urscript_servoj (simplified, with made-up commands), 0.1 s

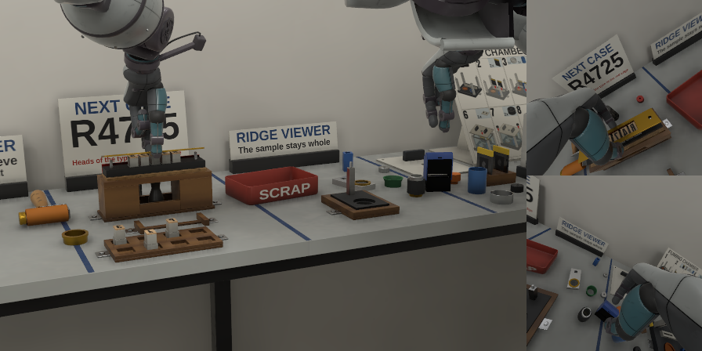R joints 93 34 -79 127 37 -98 84, 601 10 960, 0 0 -100, 100 0 0, 18, tips 22 31 153, 23 84 155, 9 54 93. L joints -22 95 32 105 73 -54 42, 621 585 926, -19 -6 -98, -94 -27 20, 18, tips 21 -31 153, 23 -83 154, 9 -56 79. Torso joints 464. Base. Camera -892 609 1240, 96 -15 -24, -16 -99 -1
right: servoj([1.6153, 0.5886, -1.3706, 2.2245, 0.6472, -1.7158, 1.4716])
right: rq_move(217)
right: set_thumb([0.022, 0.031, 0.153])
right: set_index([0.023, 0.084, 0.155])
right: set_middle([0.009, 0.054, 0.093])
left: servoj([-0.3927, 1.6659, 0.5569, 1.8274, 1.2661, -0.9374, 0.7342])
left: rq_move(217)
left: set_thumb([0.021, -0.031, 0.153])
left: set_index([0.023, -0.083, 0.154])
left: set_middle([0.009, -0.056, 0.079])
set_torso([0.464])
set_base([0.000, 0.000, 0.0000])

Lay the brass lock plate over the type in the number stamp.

right: rq_move(216)
right: set_index([0.023, 0.085, 0.155])
right: set_middle([0.008, 0.054, 0.093])
left: servoj([-0.3918, 1.6633, 0.5565, 1.8295, 1.2608, -0.9377, 0.7343])
left: rq_move(249)
left: set_thumb([0.022, -0.043, 0.151])
left: set_index([0.024, -0.073, 0.152])
